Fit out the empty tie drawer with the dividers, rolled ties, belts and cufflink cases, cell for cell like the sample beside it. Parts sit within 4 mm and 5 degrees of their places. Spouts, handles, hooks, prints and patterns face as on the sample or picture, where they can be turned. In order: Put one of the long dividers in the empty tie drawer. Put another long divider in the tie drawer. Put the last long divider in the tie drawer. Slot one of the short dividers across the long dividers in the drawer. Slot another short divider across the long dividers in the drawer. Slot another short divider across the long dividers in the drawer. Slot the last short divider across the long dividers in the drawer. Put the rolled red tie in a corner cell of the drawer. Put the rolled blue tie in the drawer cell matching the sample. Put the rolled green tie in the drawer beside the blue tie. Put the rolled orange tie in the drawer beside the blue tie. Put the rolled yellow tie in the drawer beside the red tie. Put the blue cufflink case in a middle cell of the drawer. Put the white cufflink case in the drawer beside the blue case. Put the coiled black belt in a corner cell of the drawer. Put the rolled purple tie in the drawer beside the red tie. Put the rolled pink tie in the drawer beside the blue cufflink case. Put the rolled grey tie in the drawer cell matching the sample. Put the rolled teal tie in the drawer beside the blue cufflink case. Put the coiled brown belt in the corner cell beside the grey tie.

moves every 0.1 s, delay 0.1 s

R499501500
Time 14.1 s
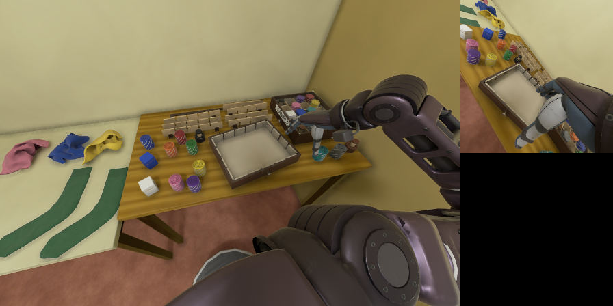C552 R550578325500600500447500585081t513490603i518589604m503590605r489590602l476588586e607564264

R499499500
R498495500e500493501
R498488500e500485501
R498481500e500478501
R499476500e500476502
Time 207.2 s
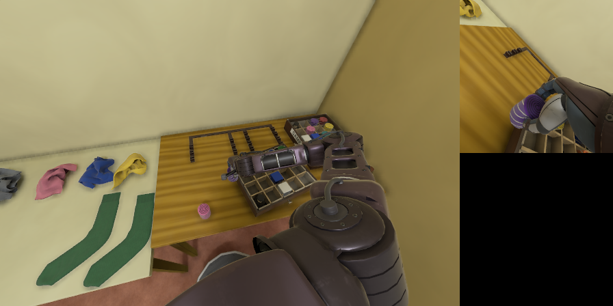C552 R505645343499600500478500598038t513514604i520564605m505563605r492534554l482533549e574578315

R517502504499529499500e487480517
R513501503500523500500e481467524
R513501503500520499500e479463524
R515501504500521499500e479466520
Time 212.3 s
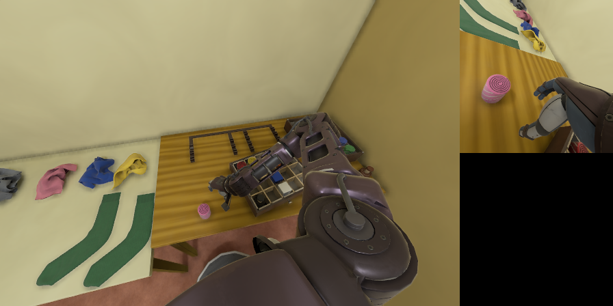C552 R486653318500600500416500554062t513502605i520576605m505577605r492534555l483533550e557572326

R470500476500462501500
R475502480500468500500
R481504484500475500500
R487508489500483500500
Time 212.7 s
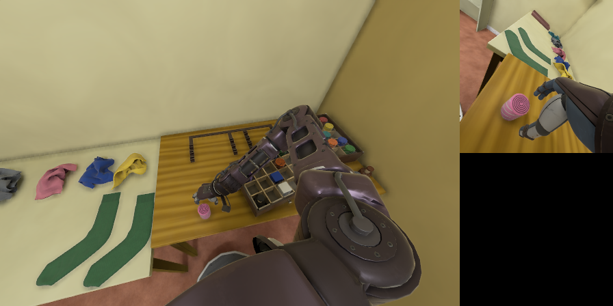C552 R475653309499600500400499506062t513502605i520576605m505577605r492534555l483533550e545569330

R493512493500490500500
R497512497
hold
R499502499500500500500
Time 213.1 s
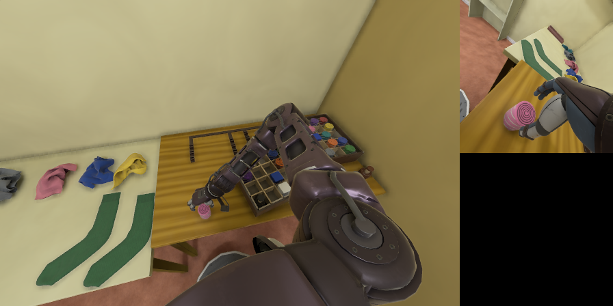C552 R472657306500600500401500488062t513502605i520576605m505577605r492534555l483533550e538569331

hold
hold
hold
R500507499
R500513499
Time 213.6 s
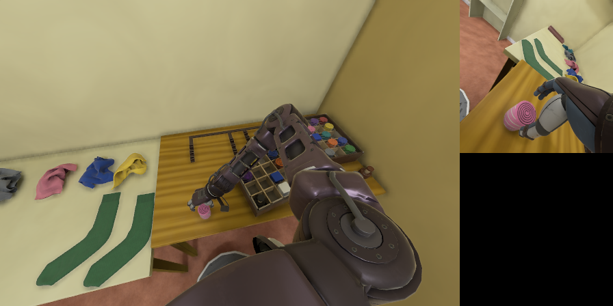C552 R472657306500600500401500488062t513502605i520576605m505577605r492534555l483533550e538569331

R499520499
R499522499500499500500t500506500i500494500m500494500
R499520499t500502500i500499500m500499500
R499514499t500503500i500498500m500499500r500500499l500500499
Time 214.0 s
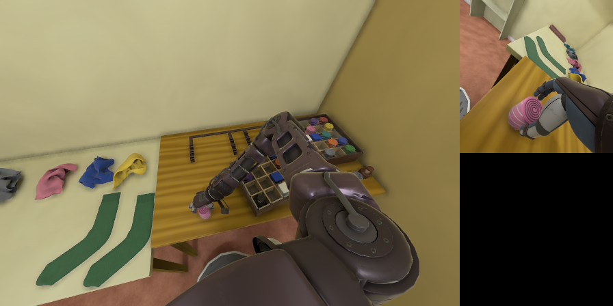C552 R472664306500600500401500487056t513505605i520573605m505574605r492534555l483533550e538574329

R500508499t500504500i500495500m500495500r500500501l499500500
R500504499i500495500m500495500r500500501
Rt500504500i500495500m500495500
Rt500504500i500495500m500495500
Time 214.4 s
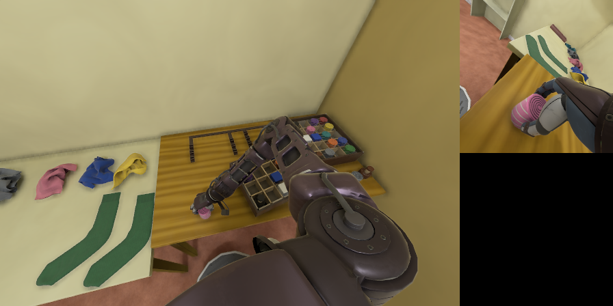C552 R472667306500600500401500487049t513508605i520569605m505570605r492534556l482533550e537577328

Rt500504500l501500500
Rt500501500i500499500m500499500
Rt500503500i500499500m500499500r500500498l501500499
Rl500500498
Ri500498500m500498500r500500498
Rt500503500i500498500r500500498
Ri500498500m500498500l500500499
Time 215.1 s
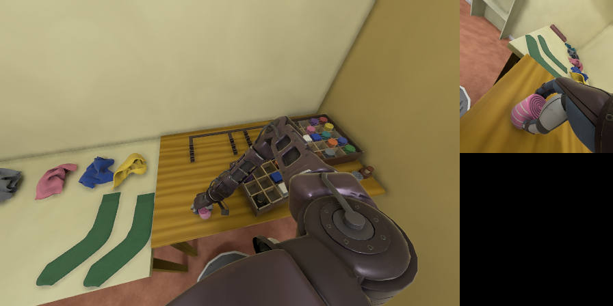C552 R472667306500600500401500487040t513512605i520565605m505565606r492534554l482533548e537577328

Rt500503500i500498500
Ri500498500m500498500
R500498500i500498500
R499491500
R499481499i500498500
R499470499r500500501l500500501
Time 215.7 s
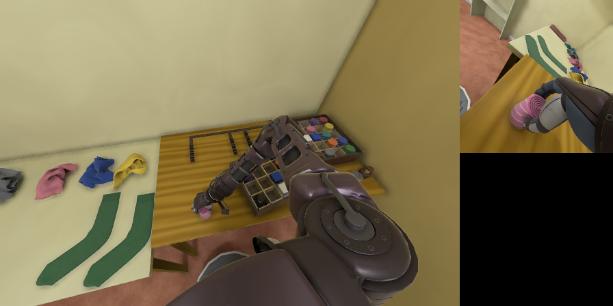C552 R472666306500600500401500487038t513514605i520564605m505564606r492534553l482533548e538576329

R502462500500502500500m500499500
R506456502500505499500
R512461504500511499500e528473501
R520472508500517500500e541488494
